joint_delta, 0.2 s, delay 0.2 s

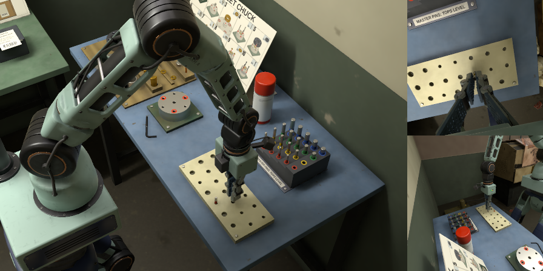R joints 32 36 20 125 -29 23 11, 405 -98 44, 1 1 -100, 0 -100 -1, 6. Torso joints 399. Base. Camera -52 -704 1080, 35 58 -74, 85 -52 -1

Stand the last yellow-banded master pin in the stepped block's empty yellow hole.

R543474567436537602465494 B500500500
